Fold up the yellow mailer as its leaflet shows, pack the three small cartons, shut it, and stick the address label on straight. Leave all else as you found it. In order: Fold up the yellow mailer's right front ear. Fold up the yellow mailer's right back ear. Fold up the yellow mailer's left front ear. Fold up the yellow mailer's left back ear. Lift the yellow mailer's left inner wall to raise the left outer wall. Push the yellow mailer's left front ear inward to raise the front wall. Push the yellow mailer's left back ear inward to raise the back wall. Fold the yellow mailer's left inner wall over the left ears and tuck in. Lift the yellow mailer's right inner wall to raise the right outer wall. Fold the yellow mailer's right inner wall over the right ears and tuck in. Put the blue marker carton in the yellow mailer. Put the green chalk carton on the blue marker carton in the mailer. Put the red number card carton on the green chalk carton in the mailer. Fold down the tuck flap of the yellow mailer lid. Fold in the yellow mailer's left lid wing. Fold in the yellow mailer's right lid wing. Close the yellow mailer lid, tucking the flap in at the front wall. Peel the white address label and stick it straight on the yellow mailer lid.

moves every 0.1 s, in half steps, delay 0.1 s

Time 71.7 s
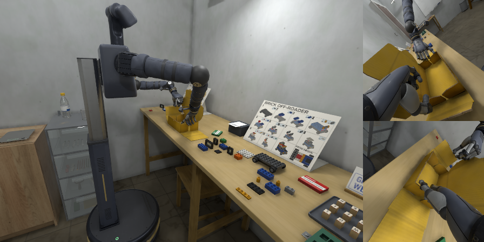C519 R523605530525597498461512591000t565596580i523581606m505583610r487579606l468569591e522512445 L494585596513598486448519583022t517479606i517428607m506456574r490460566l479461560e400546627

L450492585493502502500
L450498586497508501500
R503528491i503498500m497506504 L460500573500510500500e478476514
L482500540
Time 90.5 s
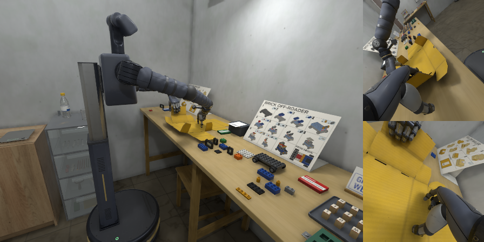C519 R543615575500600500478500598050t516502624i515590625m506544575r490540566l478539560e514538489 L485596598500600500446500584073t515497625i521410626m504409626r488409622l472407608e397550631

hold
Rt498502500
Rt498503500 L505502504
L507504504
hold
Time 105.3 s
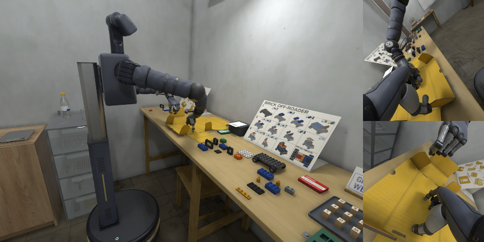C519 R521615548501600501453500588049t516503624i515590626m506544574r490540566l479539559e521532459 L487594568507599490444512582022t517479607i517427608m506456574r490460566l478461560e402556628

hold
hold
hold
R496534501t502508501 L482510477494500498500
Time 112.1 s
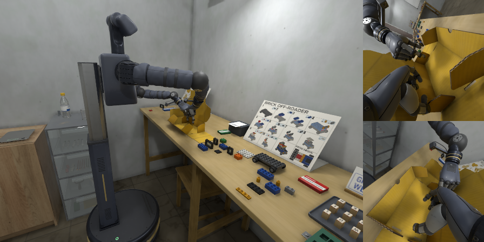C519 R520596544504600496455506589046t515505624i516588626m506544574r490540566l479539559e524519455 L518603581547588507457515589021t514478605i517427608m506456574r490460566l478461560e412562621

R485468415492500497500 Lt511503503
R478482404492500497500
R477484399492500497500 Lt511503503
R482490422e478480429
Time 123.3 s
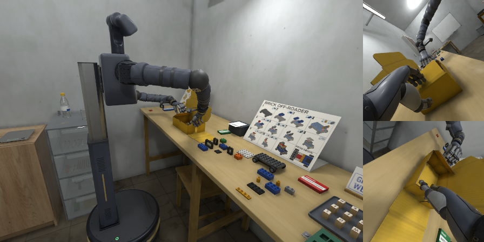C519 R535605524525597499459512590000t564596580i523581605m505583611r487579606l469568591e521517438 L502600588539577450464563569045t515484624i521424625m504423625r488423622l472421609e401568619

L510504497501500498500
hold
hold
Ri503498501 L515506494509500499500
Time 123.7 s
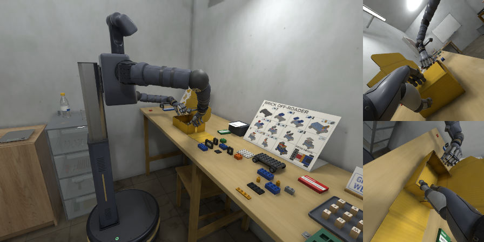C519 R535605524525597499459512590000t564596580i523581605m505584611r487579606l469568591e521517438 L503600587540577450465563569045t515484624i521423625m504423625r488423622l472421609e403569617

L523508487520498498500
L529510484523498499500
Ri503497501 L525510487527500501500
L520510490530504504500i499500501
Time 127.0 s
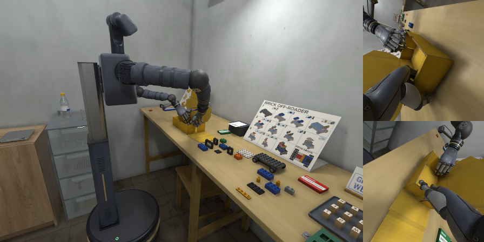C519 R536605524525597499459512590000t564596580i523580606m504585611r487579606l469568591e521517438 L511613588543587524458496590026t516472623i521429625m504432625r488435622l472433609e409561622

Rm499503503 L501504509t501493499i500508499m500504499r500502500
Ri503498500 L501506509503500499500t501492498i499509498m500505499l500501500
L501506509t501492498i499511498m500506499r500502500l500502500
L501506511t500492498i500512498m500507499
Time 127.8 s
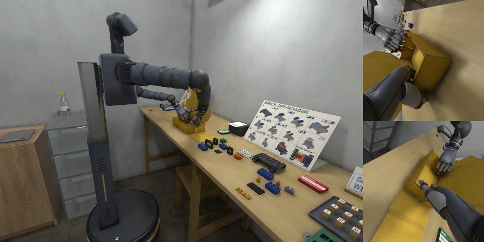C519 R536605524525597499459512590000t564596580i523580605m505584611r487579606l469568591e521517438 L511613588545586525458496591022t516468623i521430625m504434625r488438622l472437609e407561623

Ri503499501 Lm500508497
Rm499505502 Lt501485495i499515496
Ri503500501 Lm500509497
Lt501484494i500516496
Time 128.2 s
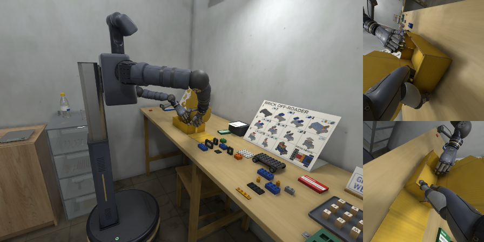C519 R536605524525597499459512590000t564596580i523580605m505583611r487579606l469568591e521517438 L511613588545586525458496591021t516468623i521430626m504434625r487438622l472437609e407561623

Lt501483494
Lt501482493i500517495m501510496
Lt501481493r501503499
Ri502499501 L501506509t501485495i499513496m500508497
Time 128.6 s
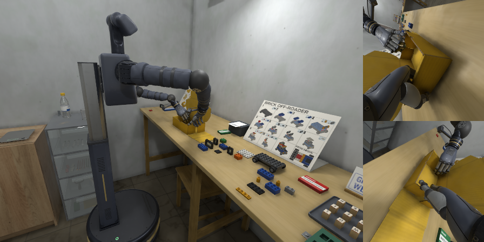C519 R536605524525597499459512590000t564596580i523580605m505585611r487579606l469568591e521517438 L511613588545586525458496591020t516467623i521430625m504434625r487438622l472437609e407561623

L502506507t500496499i500504500m500502500r500501500
Rm499503503 L503504503t500502501i500498501m500498501r499499500l500499500
Lt500504500i500496500m500497500r499497500l500497500
L506504502t500503500i500497500m500497500
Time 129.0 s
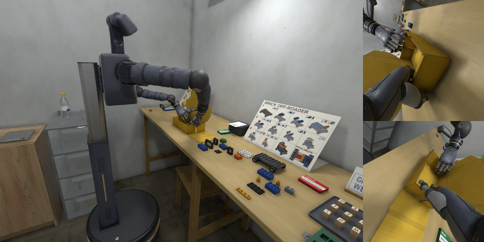C519 R536605524525597499459512590000t564596580i523580605m505585611r487579606l469568591e521517438 L511613589545586525458496591020t516467623i521430626m504434625r487438622l472437609e407561623

L507504498r500498500
L508504496499500502500
L505506497497500503500
L504506499
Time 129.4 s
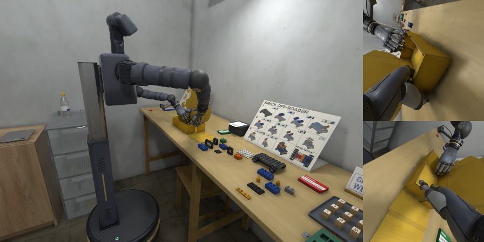C519 R536605524525597499459512590000t564596580i523580605m505584611r487579606l469568591e521517438 L511614588544586525458495590026t515470623i521427626m504431625r487436621l472434609e408561622

L506506500499500504500
L507506498499500504500i500501500
Ri502499502
hold
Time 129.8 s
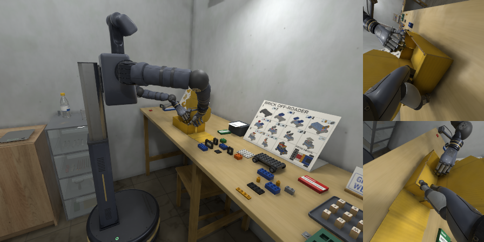C519 R536605524525597499459512590000t564596580i523580605m505584611r487579606l469568591e521517438 L512614588543587524458496590027t515471623i521428626m504431625r487436621l472434609e409561622

Lt500498500
Rm499504503
L504506501t500504501m500504500r500504500l500505500
Lm500505500r500505500l500506500
Ri503498501 L503506503m500505500r500505500l501506500
L501506504503500499500t500494499i500504499m500501499r501498500l501496500
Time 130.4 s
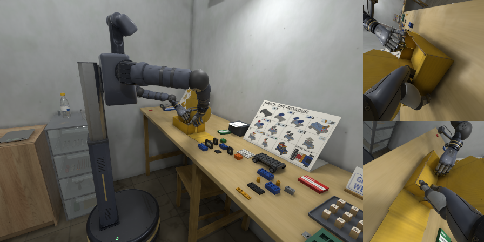C519 R536605524525597499459512590000t564596580i523581606m505584611r487579606l469568591e521517438 L512614588543587524458496591028t515474624i521429625m504433626r487439622l472438610e409561622

Ri502498500 L499506508t501480495i500510498m500504498
Lt503469489i500517495m500507496
Lt503471488i500517495m501509496r500500499
L501504503500500500500t503473488i500519494m501511496r500504499l500502500
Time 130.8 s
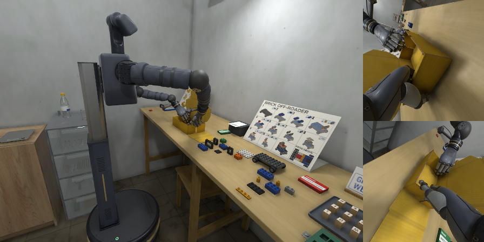C519 R536605524525597499459512590000t564596580i523580605m505584611r487579606l469568591e521517438 L511614588544587524458496591019t516467623i521431625m504435625r488437622l473434610e408561622

L501504503501500498500t503474489r500504499
Ri503500501 Li499518495m500511497l500503500
L501502503t503474489r500503499
L502502501502500501500i499515495m500509497l500502500
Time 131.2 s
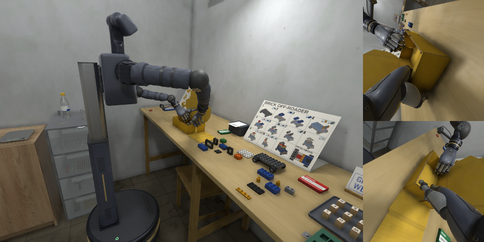C519 R536605524525597499459512590000t564596580i523580605m505584611r487579606l469568591e521517438 L511614589545586525457496590011t516464622i521437624m504439624r488440621l473436610e407561623

Lt504476489i500513496m500508497l500503500
Li500513496m500509497
Ri502499501 L505500497t504477489r500501500l500503500
Lt504475488i499513495
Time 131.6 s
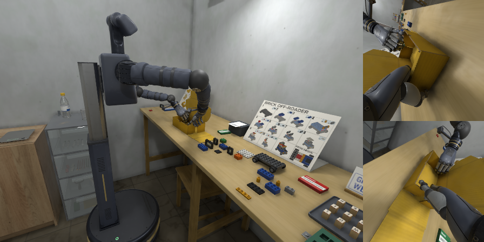C519 R536605525525597499459512590000t564596580i523580605m505584611r487579606l469568591e521517438 L511614590544586525457495590004t515460621i521441624m504442624r488442620l473439610e407561623

Li499513495m501509497r500501500l500502500
hold
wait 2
L505504497505500491500t503478490i500512496m500508496
L503504497510500482500t503480492i500510497m500507497
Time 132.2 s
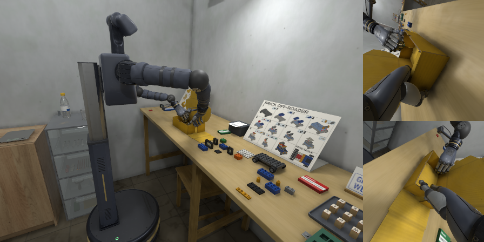C519 R536605524525597499459512590000t564596580i523580605m505584611r487579606l469568591e521517438 L511614590544586525458495590004t515460622i521441624m504442625r488442620l472442610e407561623

L501506498511500479500t502482493i500508497
L503506499511500479500t502483494m500506498
L503510499510500484500t502484494i499507498
L503518499506500489500t501484494i499506498m500505498r500500501
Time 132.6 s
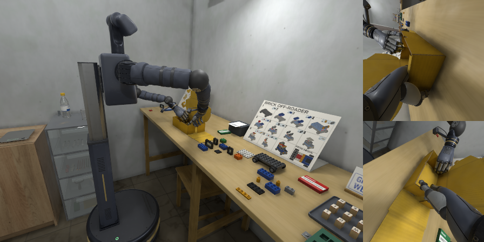C519 R536605524525597499459512590000t564596580i523580605m505584611r487579606l469568591e521517438 L511614589556577531457495590004t516461623i522442624m504443625r488443620l472442610e402563622

L503524499505500491500
Rm499504502 L500530500507502492500t499484494
Lt500484494m501503498r500501500
hold
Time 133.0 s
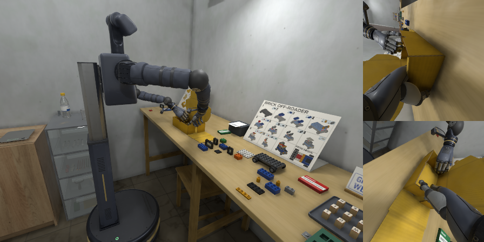C519 R536605524525597499459512590000t564596580i523580605m505584611r487579606l469568591e521517438 L511614589558575533456495590004t517462623i521442624m504443625r488443621l472442610e401564621

L500530500504502493500
Lt500484494r500501500
hold
Ri502498501m499502503
Lr500501500
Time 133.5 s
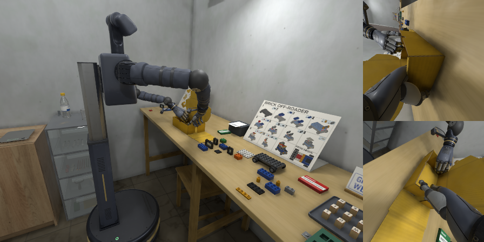C519 R536605524525597499459512590000t564596580i523580605m505585611r487579606l469568591e521517438 L511614589557575533456495589005t517462623i521442624m504443625r488444621l472442610e401564621

hold
R501526490 L500528500
R503510492489496502500 L500520500r500502499
R505492491487496506500 L501510498
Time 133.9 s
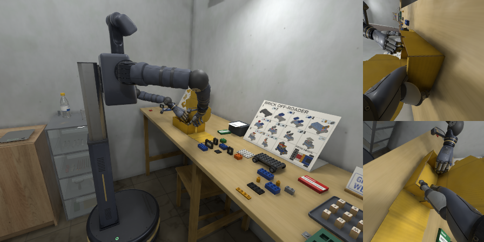C519 R536605524525597498459512590000t564596580i523580605m504584611r487579606l469568591e521517438 L511614589557575533456495589005t517462623i521442624m504443625r488444621l472442610e401564621

R506472489486496510500m500503501 L501502498505500491500
R508452484487496513500i501500500 L499496497r500501500
R508442471485498518500i499501499m501499498 L496494501t500485494m500504498
R504446463487500521500i498502499m501497498e497474490 L494498506m500505498e490502499
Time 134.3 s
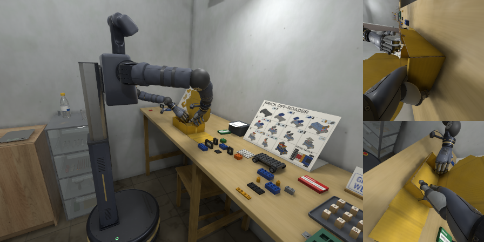C519 R537599522518598492456516588000t564596580i525579606m504587613r487579606l469568591e521515437 L511613589558574534456494589005t517462623i521442624m504442625r487443621l472442610e400565621

R486468485491502514500 L483500518501502496500t501485494i499508498m500506498r501503499l500502500e480484514
R466490514496504505500 L471502528501506496500t500491497i500505499m500504499r500502499e470472526
R454500529497504501500 L464502537t500489496i500506498m500505498
R457500528500504500500 L468502533501504498500t500486495i500507497
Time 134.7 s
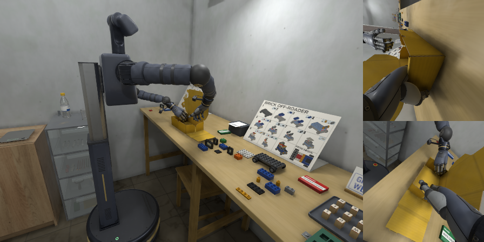C519 R534592518508599485455517588000t564596580i523580605m505584611r487579606l469568591e521510437 L508613592560573534457494590005t517462623i521442625m504443625r488444621l472443610e397562624

R473500516 L480504521t500484494i499508497m500505498
hold
Li500509497m500506498
Li500509497
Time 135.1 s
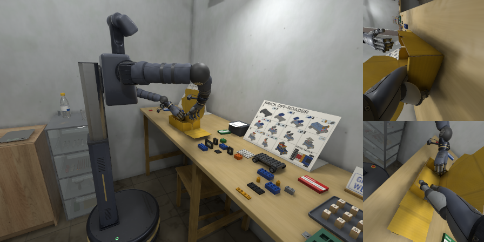C519 R527592522508599485456517588000t564596580i523581605m505584611r487579606l469568591e522509438 L503613596561573533458494591004t517462623i520441624m504443625r487445621l472444610e393558627

hold
L499502502
R499502502
R499502502
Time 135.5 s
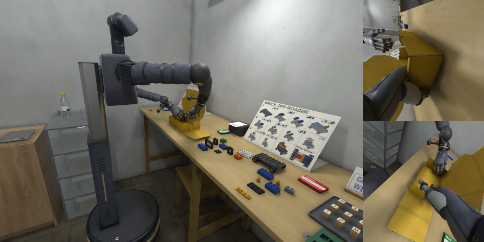C519 R528592522507599485456517588000t564596580i523581605m505584611r487579606l469568591e522509438 L503613596560573533458494591004t517462623i521442624m504443625r487444621l472444610e393558627

hold
hold
hold
Rt502498501i500501502m500499499
Rt511480513i498506511m500491497r500495499
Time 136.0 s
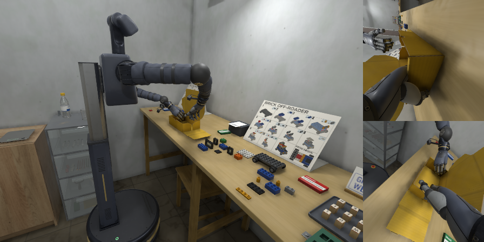C519 R528592522507599485456517588000t564596580i523581605m505584611r487579606l469568591e522510439 L503613596560573533458494591004t517462623i521442624m504443625r487444621l472444610e393558627

Rt507449532i495515518m500473486r501480491l501491497
Rt481421542i494518516m501465473r502467475l505479488
Rt443415531i494514508m501473471r503469466l508475478
Rt449440513m501487481r502482472l506480474
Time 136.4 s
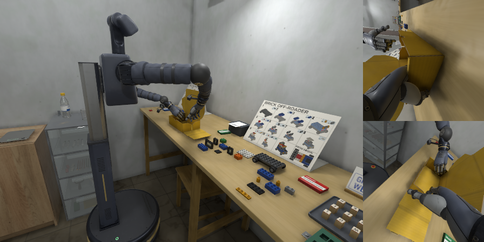C519 R528592522507599485456517588013t572549611i518597623m505558597r488558596l472559587e522510439 L503613596560573533458494591004t517462623i521442624m504443625r487444621l472444610e393558627

Rt465468499i498504499r501494485l507491483
Ri500503499m500498495r500499494l504499492
Rt493495498m500498496l502500496
hold
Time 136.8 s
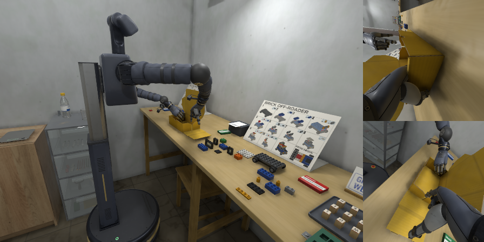C519 R528592522507599485456517588071t518489624i515605624m506545577r490540567l477539563e522510439 L503613596560573533458494591004t517462623i521442624m504443625r487444621l472444610e393558627

hold
R504502501504502501500t500508502i500492502 L501498498500500500500t499487495i499507497m501505497
R510502501509502505500t500516502i500483500 L501494498t500495498i500503499m500502499r500501500
R513502500513502506500t500517497i500484497 L503492497497498501500t500501500i500499500m500499500r500499500l500499500
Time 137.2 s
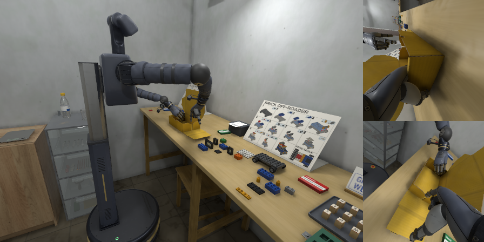C519 R528592522507599486457516589070t515489623i515604624m506544575r490541566l479539560e522510438 L503613596560573533458494591004t517462623i521442624m504443625r487444621l472444610e393558627

R513502500513502506500t500512494i500488491 L501490496497498503500t500502500i500497500m500498500r500498500l500498500
R513504500513502506500t500510488i501488484 L496484494494498513500t500502500i500496500m500497500r500496500l500496500
R514502503513500504500t501510486i501489487 L489478494489498521500t500503500i500495500m500496500r500496500l500495500
R512504502513500504500t501512488i501491492 L487474494485500526500t500511500i500488501m500488500r500491500l500486500
